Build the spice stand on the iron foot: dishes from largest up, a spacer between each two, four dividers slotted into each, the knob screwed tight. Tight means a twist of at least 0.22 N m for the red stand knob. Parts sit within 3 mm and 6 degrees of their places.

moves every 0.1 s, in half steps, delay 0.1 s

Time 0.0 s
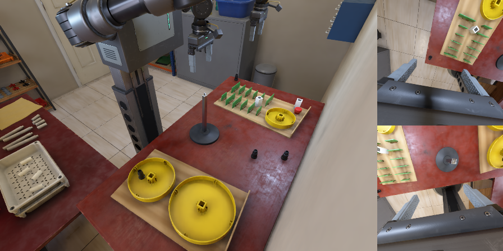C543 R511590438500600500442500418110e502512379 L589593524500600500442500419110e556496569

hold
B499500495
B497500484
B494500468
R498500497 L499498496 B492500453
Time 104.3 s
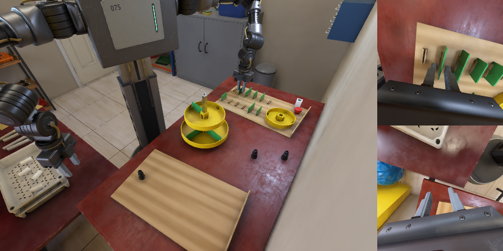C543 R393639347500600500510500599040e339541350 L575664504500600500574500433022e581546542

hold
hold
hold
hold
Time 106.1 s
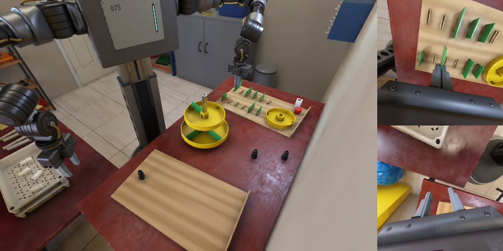C543 R393639347500600500510500599040e340541349 L561643481500600499576500435002e587545528

R502500499 L444460419e522486360
R500500500 L446462416500498500500e510472347
L448464414e502456346
L448466414e485456350
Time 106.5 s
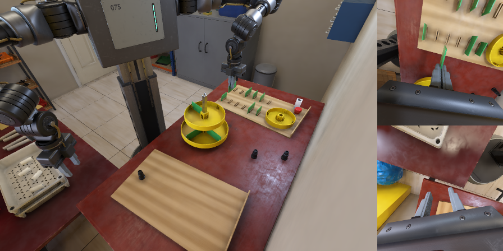C543 R393639347500600500510500599040e340541349 L549634463500600500577500436002e592543499

L446468418500498500500
L438470421e463456367
L430472427501498502500e448450367
L417476437501498502500e440460373
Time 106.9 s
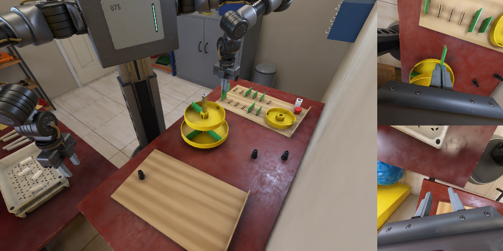C543 R393639347500600500510500599040e340541349 L537627445500600500578500437002e587533468

L408480448500498500500e432472379
L403482459500498500500e418480384
L404486466e412484396
L404494463498502501500e409488405
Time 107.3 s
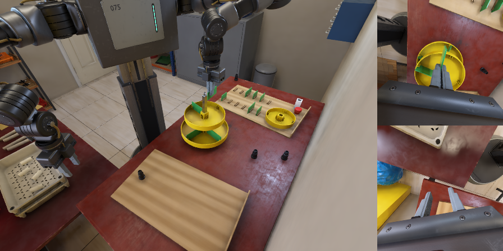C543 R393639347500600500510500599040e340541349 L519622433500600500579500439002e572526440

L414500453498508501500e418498424
L437508437500516500500
L464516427501524502500
L490522425500526503500
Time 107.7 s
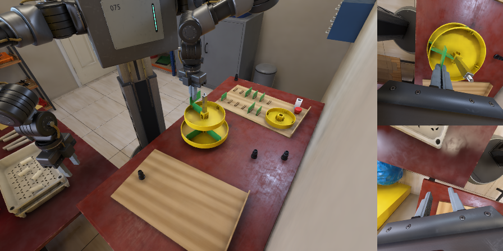C543 R393639347500600500510500599040e340541349 L500622422501600500575500434002e554525423

L507524435498522501500
L512522459497516500500
L509516479497510500500
L504510492
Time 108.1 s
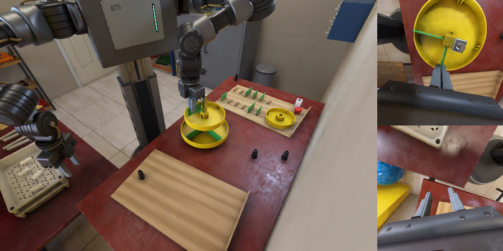C543 R393639347500600500510500599040e340541349 L500627409500600501563501423002e552530421

L502502499
hold
hold
hold
hold
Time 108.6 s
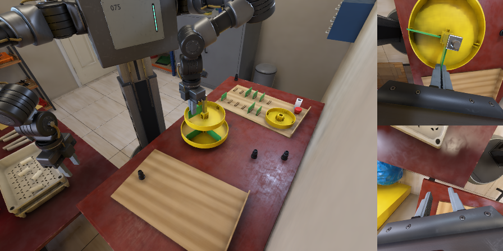C543 R393639347500600500510500599040e340541350 L501628408500600500562500421002e553531421

hold
L502502499
L504506499501498502500
L503510500
L502510499
L500510500
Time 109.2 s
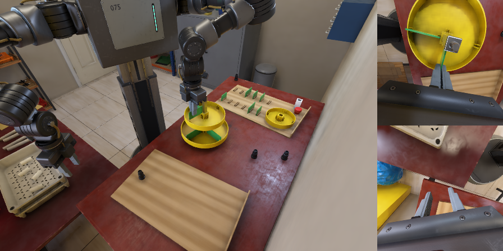C543 R393639347500600500510500599040e340541350 L501630407499600501563501422002e553532422

L498512501
L498512501
L500510500
L502510499
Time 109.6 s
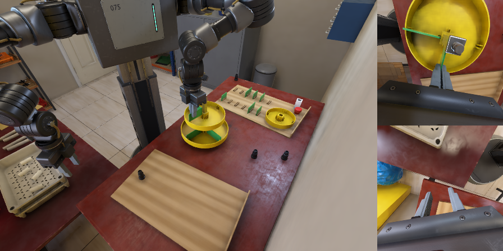C543 R393639347500600500510500599040e340541350 L501632407499600501563501422002e553534421

L500510500
L498510501
L500512500
L500512500
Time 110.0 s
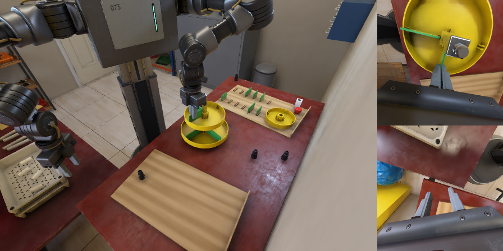C543 R393639347500600500510500599040e340541350 L501635407499600501563501422002e553536421

L501510502
L501510502
L500508500500500500515
L500504500500500500514
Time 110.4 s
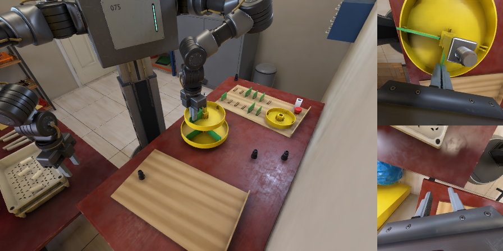C543 R393639347500600500510500599040e340541350 L501637407499600500562501422002e553538421

hold
hold
hold
hold
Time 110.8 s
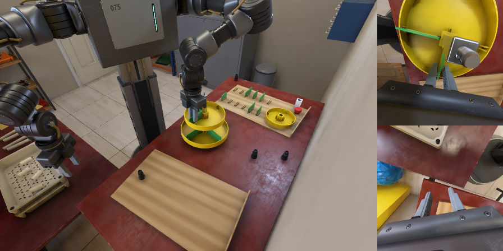C543 R393639347500600500510500599040e340541350 L501637407499600500562501422016e553539421

hold
L500486500
L502472499
L509460496
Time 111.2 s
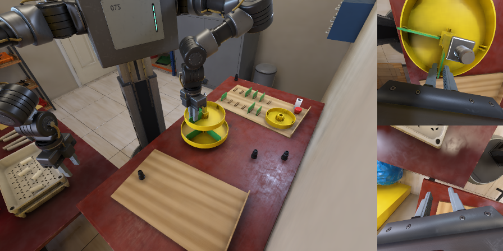C543 R393639347500600500510500599040e340541350 L501635407499600500562501422016e553538421

L523456494500498500506e509454513
L551462485e531458529
L579476480500496500500
L599490487500496500500
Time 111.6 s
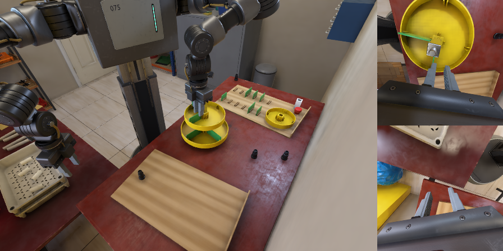C543 R392639347500600500510500599040e339541350 L509627405499600500563501423022e557530425

L605500505500496500500
L603508526500494500500
L595516542499494498500
L589522554499494498500
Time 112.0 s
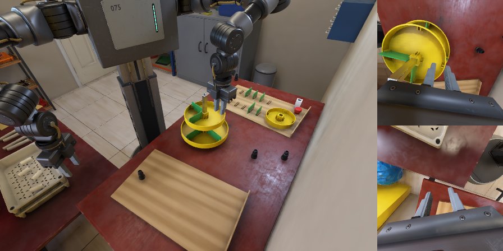C543 R393639347500600500510500599040e339541350 L531628408499600500567501425022e571529439

L583526563e552510581
L579528568502496499500
L575530569500494500500
L571534574500494500500
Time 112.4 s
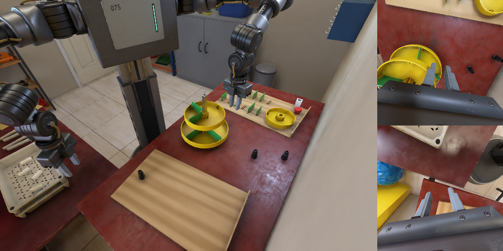C543 R393639347500600500510500599040e339541350 L549633421500600500569501428022e583531457

L570534576500494500500
L567536575e530540602
L564538577502496499500e520538599
L564540577500496497500e515526595
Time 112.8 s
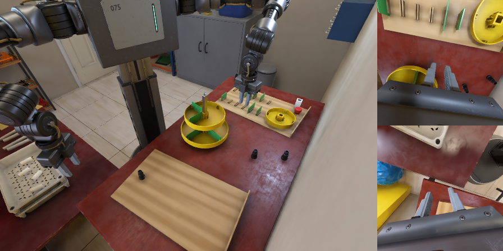C543 R393639347500600500510500599040e339541350 L564641438499600500572501430022e590538479

L558540574499496498500
L551538564500496500500e504526584
L543536555500496500500e498530566
L527530534e498518538
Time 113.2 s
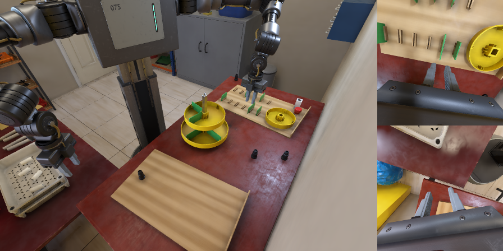C543 R393639347500600500510500599040e340541349 L576650453500600500574501432022e592544498

L513522515
L504512505
hold
hold
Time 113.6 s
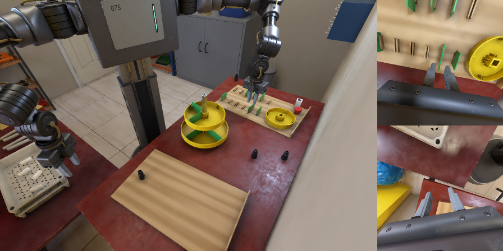C543 R393639347500600500510500599040e339541350 L578654457500600500574500433022e592547503

hold
hold
L500510500
L500522500
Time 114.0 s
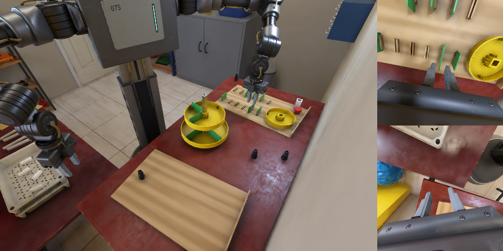C543 R393639347500600500510500599040e339541350 L578654457500600500574500433022e592547503

L500534500
L500540500
L500536500
L500524500
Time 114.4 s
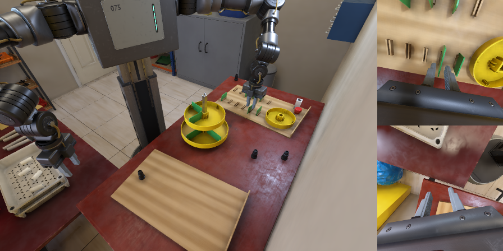C543 R393639347500600500510500599040e339541350 L579662457500600500574500433022e592551501

hold
hold
L500500500500498500478
hold
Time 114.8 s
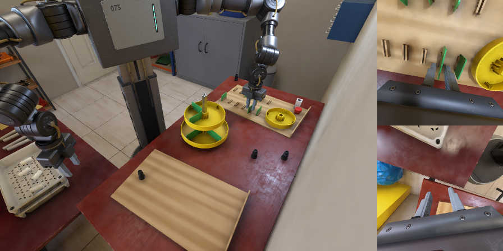C543 R393639347500600500510500599040e339541350 L579664457500600500574500433022e592552500

L500500500500500500500
hold
hold
hold
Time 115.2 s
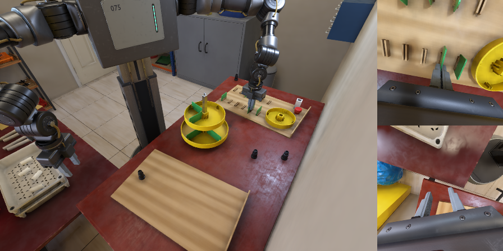C543 R393639347500600500510500599040e339541350 L579664457500600500574500433002e592552500

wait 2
L500486500
L499470498
L493454493500494500500
L481444481500486500500
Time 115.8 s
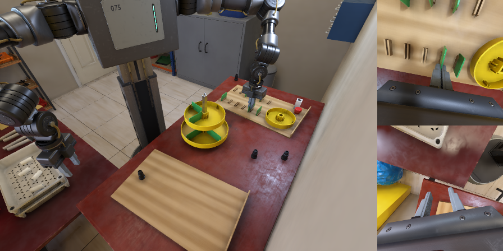C543 R393639347500600500510500599040e339541350 L579661457500600500574500433002e592551501

L463440465500474500500
L447440447500460500500e502472444
L437440437503452500500
L432442433503450500500
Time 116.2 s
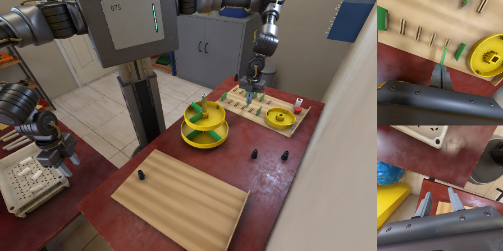C543 R393639347500600500510500599040e339541350 L571648450500600499586499449002e592546496

L432446433501450502500
L433446435500448500500
L431448436500446500500
R502500499 L430454434500446500500e470470404
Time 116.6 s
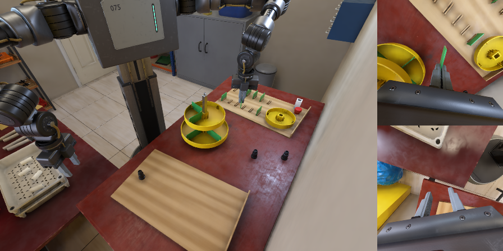C543 R393639347500600500510500599040e340541349 L557636435500600500599500485002e590540477

R499500498 L427460430500446500500e458456395
L421466429501444502500e451456395
L421478432501444502500e446476401
L422488433498446501500
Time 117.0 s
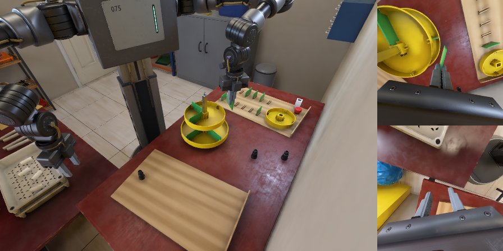C543 R393639347500600500510500599040e339541350 L541627420500600501597500526002e582532455

L433502445498452501500
L446508456500460500500
L466514470500474500500
L484514485498488501500
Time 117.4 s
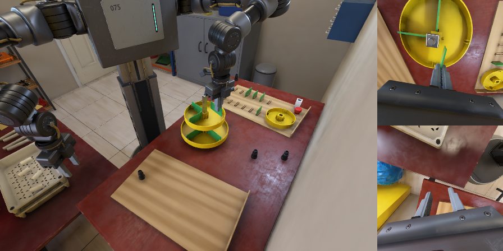C543 R393639347500600500510500599040e339541350 L526626407500600501581499558002e571533438

L494510495
L499502498500498500500
hold
R500500500 L500500500
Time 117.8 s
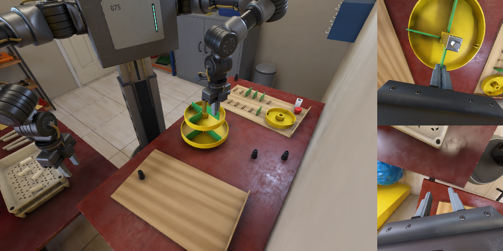C543 R393639347500600500510500599040e339541350 L524629405500600500578500563002e569535436

hold
hold
hold
hold
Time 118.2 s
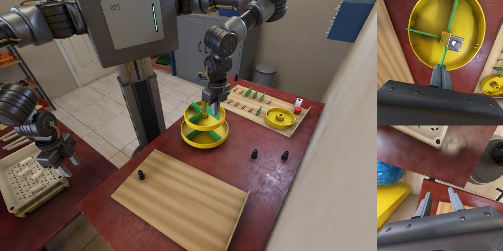C543 R393639347500600500510500599040e339541350 L524629405500600501578500563002e569535436

hold
L501498502
hold
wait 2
L501502502
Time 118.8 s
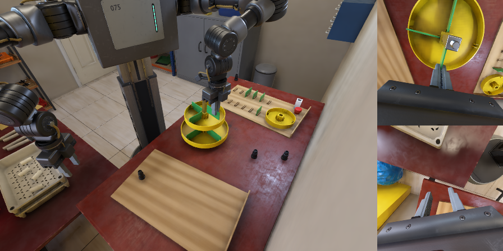C543 R393639347500600500510500599040e339541350 L524628405500600501578500563002e569535436

L501504502
L501508502498502501500
L500510500
L500510500
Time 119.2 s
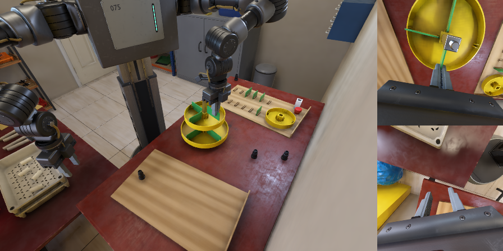C543 R393639347500600500510500599040e339541350 L524630405499600500578500562002e570535437

L500510500
L500510500
L500510500
L500510500
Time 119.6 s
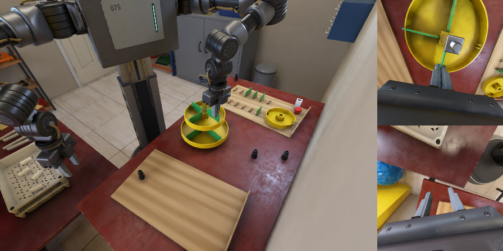C543 R393639347500600500510500599040e339541350 L524632405499600500578501562002e570537437

L501510502
L501510502
L500510500
L501510502
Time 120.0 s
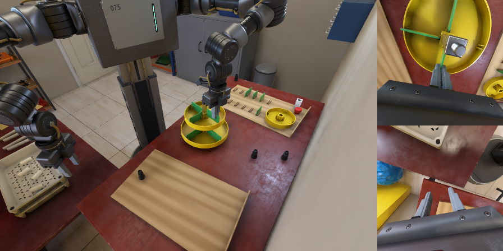C543 R393639347500600500510500599040e339541350 L524634405499600500578501562002e570539437

L501510502
L501510502
L501508502
L500506500502500499514
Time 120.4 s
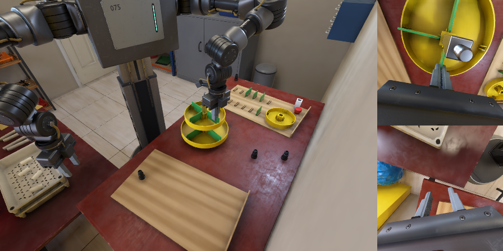C543 R393639347500600500510500599040e339541350 L524636405499600500578501563002e570541436

hold
hold
hold
hold
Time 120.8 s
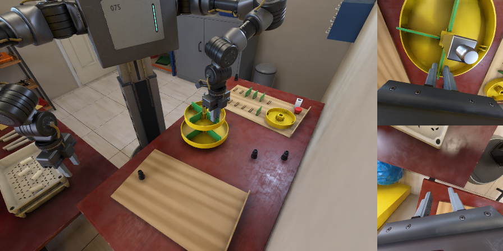C543 R393639347500600500510500599040e339541350 L524637405500600501578500563016e569541436

hold
hold
hold
L501486502
L501472502
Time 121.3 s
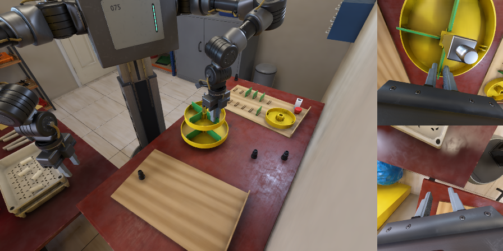C543 R393639347500600500510500599040e339541350 L524637405500600501578500563016e569541436

L506462508498496501500
L514462519500490500506e518466521
L531476542500478500500e528478539
L546494563500466500500e545494562
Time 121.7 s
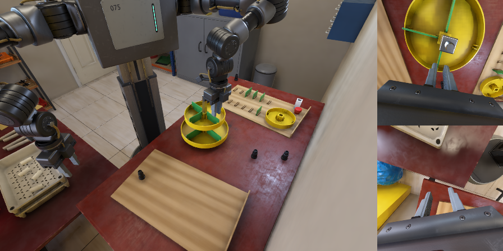C543 R393639347500600500510500599040e339541350 L526629407499600500576500565016e572535439

L559506578500458500500e553504580
L565512586500456500500
L563514590500454500500
L560516590500454500500
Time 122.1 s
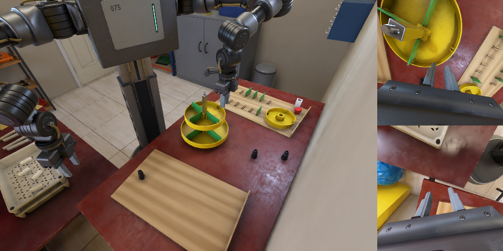C543 R393639347500600500510500599040e339541350 L537630423500600500553501584022e582536456

L560518590502454499500
L560520590502454499500
L560522590500452500500e524514626
L560524590500454500500e517510629
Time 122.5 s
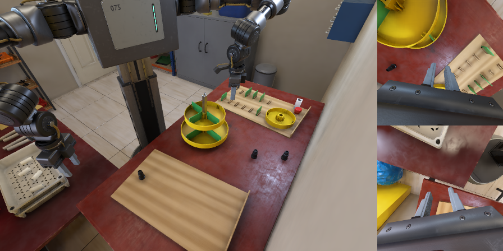C543 R393639347500600500510500599040e339541350 L550634443500600500521500598022e591540480

L559526588500454500500e504510625
L560526590500454500500
L558526587500456500500
L559528591502454499500
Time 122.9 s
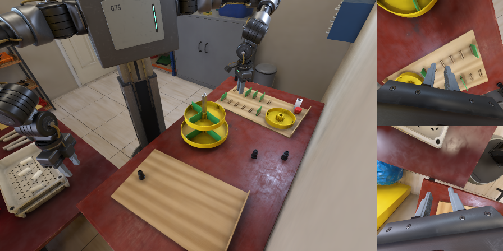C543 R393639347500600500510500599040e339541350 L563639462500600499486501599022e592542509

L559528591500454500500
L558528587500454500500
L558528587500454500500
L557528585500456500500
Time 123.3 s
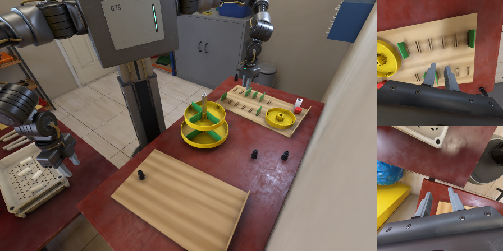C543 R393639347500600500510500599040e339541350 L576645482500600500453500588022e586544533

L550528575500462500500
L538526559502470499500
L525522538502480499500
L514518519499488498500
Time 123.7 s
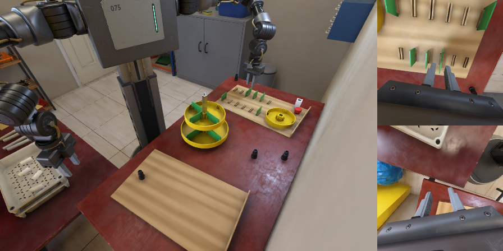C543 R393639347500600500510500599040e339541350 L586651498499600500430500571022e580544546

L505510506
hold
L500500500
hold
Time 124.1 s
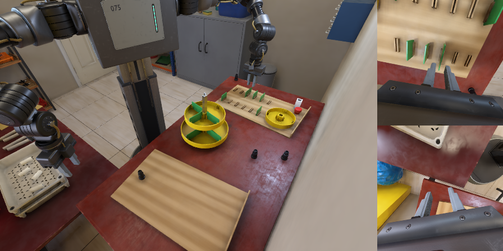C543 R393639347500600500510500599040e339541350 L588654501500600500426500567022e579544547

hold
hold
hold
L499500498
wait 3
L497508500
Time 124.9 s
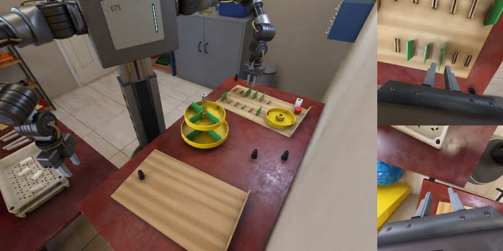C543 R393639347500600500510500599040e339541350 L588654501500600500426500567022e579544546

L494520499
L497534500503500500500
L500540500
L500534500500500500500
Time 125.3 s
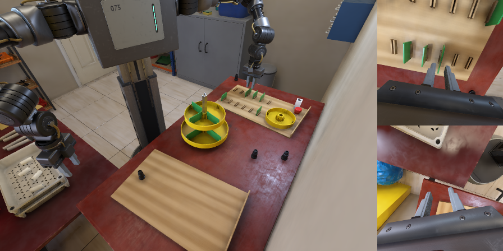C543 R393639347500600500510500599040e339541350 L587658501500600500426500567022e581545543

L500522500
L498510501
hold
L500500500
